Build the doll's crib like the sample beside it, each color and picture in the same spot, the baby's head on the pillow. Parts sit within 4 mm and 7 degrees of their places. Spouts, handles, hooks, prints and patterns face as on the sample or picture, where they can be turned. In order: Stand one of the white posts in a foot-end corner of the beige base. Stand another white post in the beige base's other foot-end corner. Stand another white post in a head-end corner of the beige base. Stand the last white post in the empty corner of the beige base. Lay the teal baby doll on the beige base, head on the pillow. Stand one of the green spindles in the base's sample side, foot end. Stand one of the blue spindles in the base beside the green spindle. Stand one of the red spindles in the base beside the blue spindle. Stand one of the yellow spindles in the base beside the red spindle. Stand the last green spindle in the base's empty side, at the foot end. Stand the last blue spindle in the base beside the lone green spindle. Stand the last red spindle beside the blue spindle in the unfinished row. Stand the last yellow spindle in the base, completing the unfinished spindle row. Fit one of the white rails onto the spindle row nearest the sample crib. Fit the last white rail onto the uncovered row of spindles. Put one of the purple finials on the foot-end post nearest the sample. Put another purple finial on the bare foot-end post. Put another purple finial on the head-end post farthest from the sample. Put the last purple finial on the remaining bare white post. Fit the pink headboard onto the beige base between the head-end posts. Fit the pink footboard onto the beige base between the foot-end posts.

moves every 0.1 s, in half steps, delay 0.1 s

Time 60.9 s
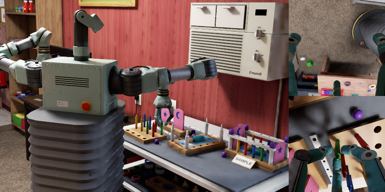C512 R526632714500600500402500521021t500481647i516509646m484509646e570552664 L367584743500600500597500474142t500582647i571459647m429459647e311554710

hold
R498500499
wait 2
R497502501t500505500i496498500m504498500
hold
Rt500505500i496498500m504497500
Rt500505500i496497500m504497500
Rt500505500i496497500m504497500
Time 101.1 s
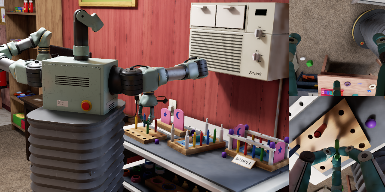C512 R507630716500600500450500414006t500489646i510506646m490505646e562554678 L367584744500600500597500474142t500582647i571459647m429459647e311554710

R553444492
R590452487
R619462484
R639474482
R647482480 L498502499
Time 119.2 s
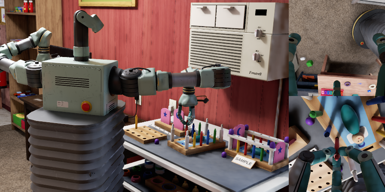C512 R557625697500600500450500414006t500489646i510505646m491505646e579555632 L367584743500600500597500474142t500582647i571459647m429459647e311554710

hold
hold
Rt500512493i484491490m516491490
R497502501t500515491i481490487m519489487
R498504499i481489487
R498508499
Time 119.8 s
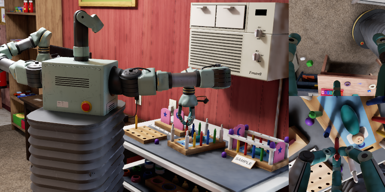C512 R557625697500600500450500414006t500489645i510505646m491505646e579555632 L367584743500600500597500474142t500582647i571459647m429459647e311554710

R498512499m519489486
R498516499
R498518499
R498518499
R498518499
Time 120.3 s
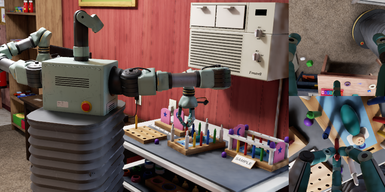C512 R557627696500600500450500414006t500489645i510505646m491505646e579556632 L367584743500600500597500474142t500582647i571459647m429459647e311554710

R496518498
R496518498
R496518498
R498518499
R498518499
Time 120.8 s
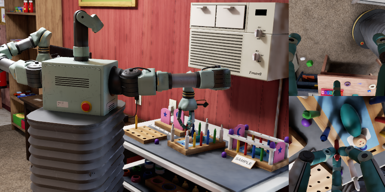C512 R556630696500600500450500414006t500489645i510505646m491505646e579557632 L367584743500600500597500474142t500582647i571459647m429459647e311554710

R498518499
hold
hold
R500502500
hold
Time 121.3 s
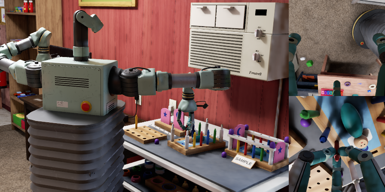C512 R556631696500600500450500414005t500489645i510505645m491505645e579558632 L366584743500600500597500474142t500582647i571459647m429459647e311554710

hold
hold
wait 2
R497500501t500509496i488494493m512493493
R497498501t500502499i498499499m502499499
R497496501t500499500i501500500m499501500
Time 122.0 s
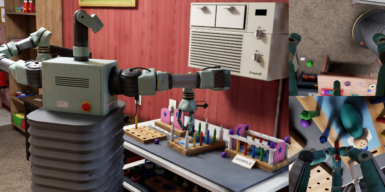C512 R556631696500600500450500414006t500489645i510505646m490505646e579557632 L367584743500600500597500474142t500582647i571459647m429459647e311554710

R498492499t500498500i502501500m498501500
R498472499t500497500i503501500m497501500
R497450501m498501499
R491434505
R480432511t500498500i502502500m498502500
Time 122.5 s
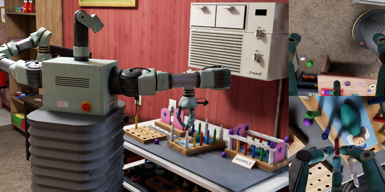C512 R556626696500600500450500414014t500485646i513507646m487507646e579557632 L367584743500600500597500474142t500582647i571459647m429459647e311554710

R456438527t500497501m497502501
R431448543i502502500
R407460557
R392472568i501501501e476464607
R382482572t500499500
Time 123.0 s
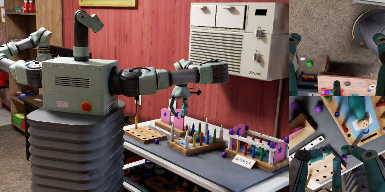C512 R546615703500600500450500414020t500482646i516509646m485509646e577551639 L367584743500600500597500474142t500582647i571459647m429459647e311554710

R378490575
R376496575
R376500576
R376504576
R376506576
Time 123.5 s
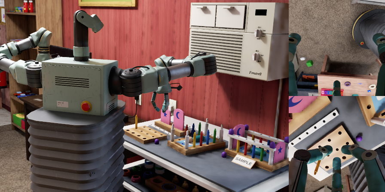C512 R523613718501600500450500414021t500482646i516510647m484509646e569547664 L367584743500600500597500474142t500582647i571459647m429459647e311554710

R376510575
R379518573
R388528567
R405538558
R429552542
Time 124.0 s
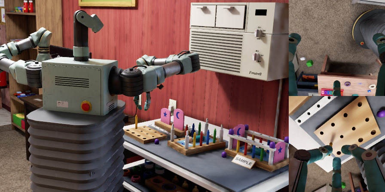C512 R500616732500600499450500414021t500482646i516510647m484509646e554548687 L367584744500600500597500474142t500582647i571459647m429459647e311554710

R452566528
R472574515
R487572505
R494552500
R496530498
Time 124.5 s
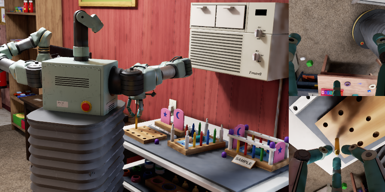C512 R492629737500600500450500414021t500482646i516510647m484509646e546556696 L367584744500600500597500474142t500582647i571459647m429459647e311554710

hold
hold
hold
hold
R498504499t500505500i495497499m504498500
hold
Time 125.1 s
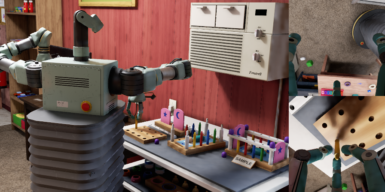C512 R492631737500600500450500414021t500482646i516509647m484509646e546558696 L367584744500600500597500474142t500582647i571459647m429459647e311554710

Ri495497500
Rt500505500i496498500m504498500
R498502499i496498500m504498500
Rt500505500i500499500m499500500
Rt500503498i495496497m505497497
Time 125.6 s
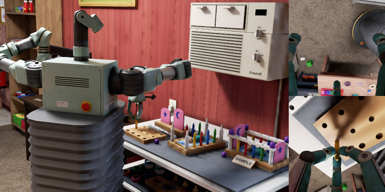C512 R492631737500600500450500414009t500488647i511507647m489507647e546558696 L367584744500600500597500474142t500582647i571459647m429459647e311554710

R498498499t500507495i489493493m511494493
R498482499t500510493i484491490m516491490
R502462496i485492491m515492491
R515450485t500510495m514492492e519460480
R534448469e538456461
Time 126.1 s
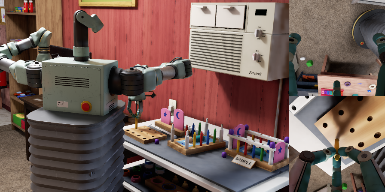C512 R492628737500600500450500414006t500489645i509506646m489506646e546557696 L367584744500600500597500474142t500582647i571459647m429459647e311554710

R561456445
R584464428
R597474417
R604480411
R604486409
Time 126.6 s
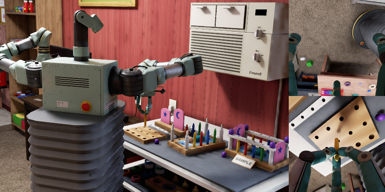C512 R506620726500600500450500414006t500489646i509506646m489505646e557550684 L367584744500600500597500474142t500582647i571459647m429459647e311554710

R605490407
R607492408
R608496406
R607500408i487491492m515494492
R605506407
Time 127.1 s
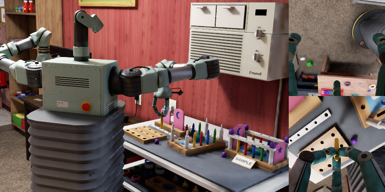C512 R528618708500600500450500414006t500489646i509506646m489505646e572550659 L367584743500600500597500474142t500582647i571459647m429459647e311554710

R599514413
R588522422
R567532443
R544540462
R521534481
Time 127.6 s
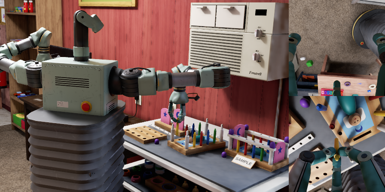C512 R546622693500600500450500414006t500489646i509505646m490506646e578555633 L367584743500600500597500474142t500582647i571459647m429459647e311554710

hold
hold
R500504500
hold
hold
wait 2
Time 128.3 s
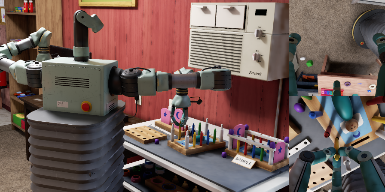C512 R548625691500600500450500414006t500489646i509505646m490506646e579557630 L367584743500600500597500474142t500582647i571459647m429459647e311554710

R498502499t500514492i482489487m519491488
R497502497t500515491i480489486m520490487
R497506497
R497510497t500515492
R499514497
R498516499
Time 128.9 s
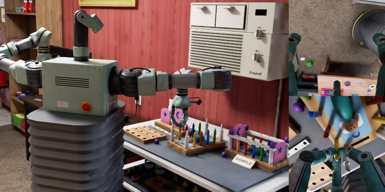C512 R548625691500600500450500414006t500490645i509506646m490506646e579557630 L367584743500600500597500474142t500582647i571459647m429459647e311554710

R497518501
R497518501
R497518501e499496502
R497518501
R498518499
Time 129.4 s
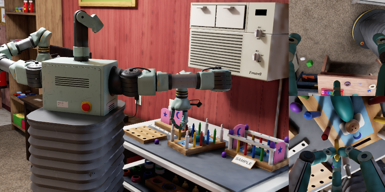C512 R548629691500600500450500414006t500490645i509506646m490506646e579558630 L367584743500600500597500474142t500582647i571459647m429459647e311554710

R498518499
R498520499
R498518499
R498514499
hold
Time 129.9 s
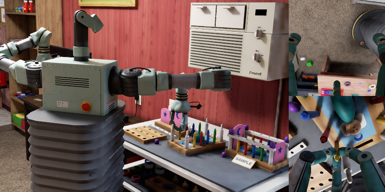C512 R547631691500600500450500414006t500490645i509506645m490506645e579558631 L366584743500600500597500474142t500582647i571459647m429459647e311554710

R500502500
hold
hold
hold
hold
hold
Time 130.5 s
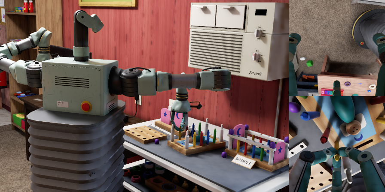C512 R548631691500600500450500414006t500490645i509506645m490506645e579558631 L367584743500600500597500474142t500582647i571459647m429459647e311554710

R498500499t500512494i485490490m517493490
Rt500505498i494496497m507497497
R497498501t500499500i501500500m499500500
R497494501t500498500i501501500m498501500
R497476501t500497499i502502499m498501499
R500456504t500497499i503502499m497502499
R509446519499506502500t500489500i511506500m490506500
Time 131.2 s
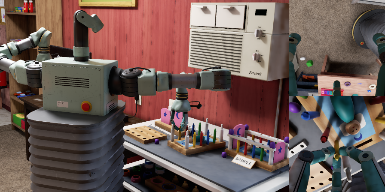C512 R548630691500600500450500414011t500487646i511507646m488507646e579558630 L367584743500600500597500474142t500582647i571459647m429459647e311554710

R524452536497512501500t500485501i514507501m488507501
R545466564495522502500t500487501m490506501
R563478584495528502500m494504501
R576490598495534502500i503502500
R582500605496536500500
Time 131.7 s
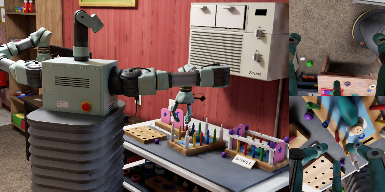C512 R554621699499600498442498419041t500471646i525514646m476514646e578554635 L366584743500600500597500474142t500582647i571459647m429459647e311554710

R586512607498536499500
R585526604501536498500e479500589
R580544600504536495500
R573562595506534492500
R563578589507528488500
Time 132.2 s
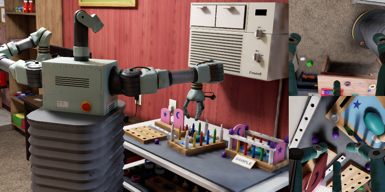C512 R570624719497600497424496435043t500470646i526515646m475515647e575554652 L367584743500600500597500474142t500582647i571459647m429459647e311554710

R555586581508522486500
R544582566507512488500
R537570548505504493500
R523546529
R512526513503498499500
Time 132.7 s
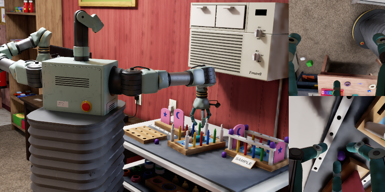C512 R580637733503600500416503446043t500470646i526515646m475515647e569562667 L367584744500600500597500474142t500582647i571459647m429459647e311554710

hold
hold
hold
hold
R504514502499496502500
R507528503498492506500
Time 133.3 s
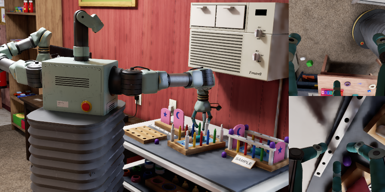C512 R583642736504600501416504445043t500470646i526515646m475515647e568564669 L367584744500600500597500474142t500582647i571459647m429459647e311554710

R507538505497490507500
R505540504498490506500
R502530501498492504500
hold
hold
